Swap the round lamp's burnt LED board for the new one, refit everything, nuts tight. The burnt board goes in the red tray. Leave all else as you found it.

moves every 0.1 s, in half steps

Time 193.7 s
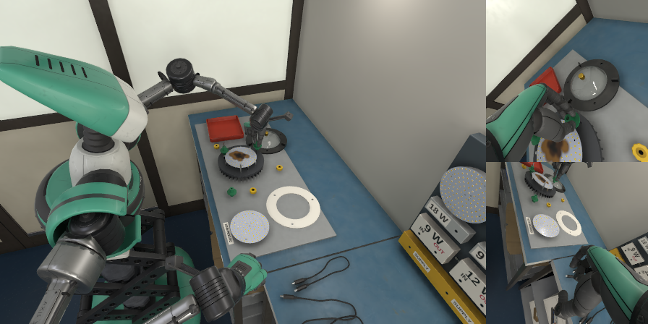C542 R496662324500600499550500587029t516516607i516578607m506543574r490540566l478539559e412631270 L514676479500600500517500401006t514466624i523447626m506443626r490458556l478458551e445611489

L500492500500448500500
L500492500500492500500
L499494497497536501500
L499492497497574501500e465474540
L498490496497596501500e445466554
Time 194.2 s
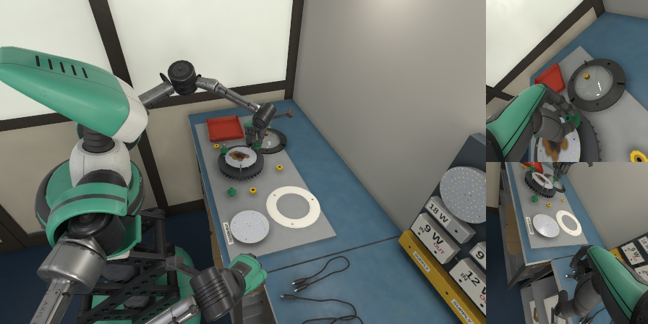C542 R496662324500600500550500587029t516516607i516578607m506543574r490540566l478539559e412631270 L514675479500600500528500404006t514466624i523447626m506443626r490458556l478458551e444610490

L497488498500606500500e436474562
L497488498500608500500e428488567
L497490498499608502500i498508497r500499500e420500569
L496488500497608501500e418510565
L495490501497608501500e419520559
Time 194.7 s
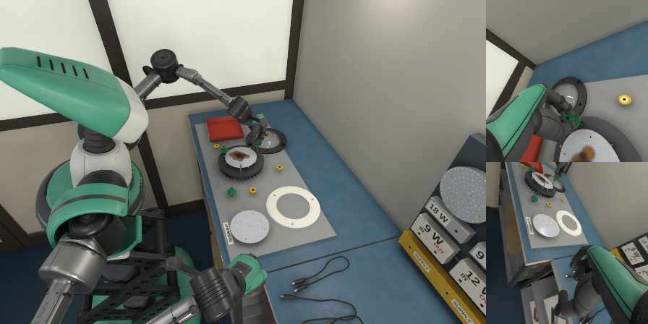C542 R497662324500600500550500587029t516516607i516578607m506543574r490540566l478539559e412631270 L513673478499600500428499431006t515466624i523447626m506443626r490457556l478458551e425608508

L495488501498608499500e424528551
L495492501500600500500e441530537
L496492502497594501500e461526523
L498490503497590501500
L498490503497588501500
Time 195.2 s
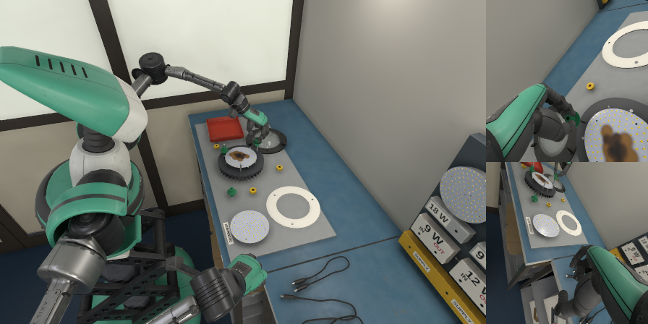C542 R497662324500600500550500587029t516516607i516578607m506543574r490540566l478539559e412631270 L513671479500600501400500508006t515466624i524446626m506443626r490457556l478458551e411615516

L499490502497584501500
L501492503497572501500e522536499
L500492500497550501500
L500494500498510503500
L500494500499468502500
